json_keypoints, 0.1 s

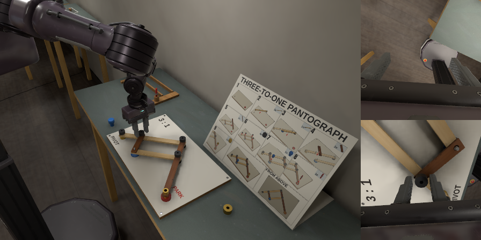R 311 -321 58, 0 0 -100, -97 22 0, 31. L 429 292 355, 0 0 -100, 0 -100 0, 110. Base. Camera -227 -935 704, 63 50 -60, 61 -79 -1
{"right": {"points": [311.0, -321.4, 178.4, 336.1, -327.0, 58.4, 286.4, -315.6, 58.3]}, "left": {"points": [429.5, 291.9, 474.6, 429.3, 226.8, 354.6, 429.3, 356.8, 354.5]}, "base": [0.0, 0.0, 0.000]}

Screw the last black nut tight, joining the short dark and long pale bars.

{"right": {"points": [310.6, -321.5, 177.8, 330.6, -326.0, 57.8, 290.9, -316.8, 57.8]}, "left": {"points": [429.3, 291.7, 474.6, 429.1, 226.7, 354.6, 429.1, 356.7, 354.7]}, "base": [0.0, -0.1, 0.000]}
